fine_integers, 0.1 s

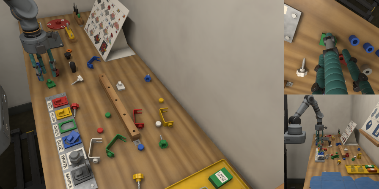R 299 338 62, 0 -1 -100, -94 34 0, 50. Base. Camera 318 -529 672, 36 63 -69, 89 -46 4
29949,33767,6246,17952,-25668,144,4992,0,0,0

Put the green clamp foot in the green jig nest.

30003,33957,5888,17952,-25761,18,4991,2,-2,-1
